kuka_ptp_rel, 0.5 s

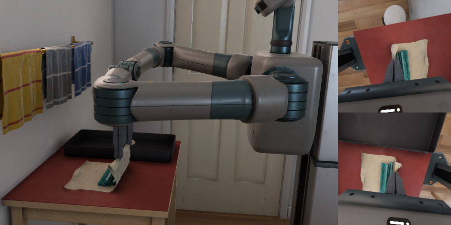R joints 98 28 -99 110 94 -83 -10, 554 -91 114, 0 0 -100, -100 0 0, 2. L joints 89 24 -88 108 89 -92 -7, 553 55 114, 1 0 -100, 100 0 1, 2. Torso joints 631. Base. Camera 272 1220 539, 10 -97 -23, -99 -11 3

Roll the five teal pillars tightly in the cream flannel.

R: PTP_REL {A1 -2.34, A2 0.89, A3 -1.84, A4 8.29, A5 -4.33, A6 2.04, A7 7.78}
L: PTP_REL {A1 -2.99, A2 0.77, A3 -1.71, A4 8.12, A5 -3.48, A6 1.38, A7 7.35}
L: GRIP(1.3)
SET_torso({t1 1.5})
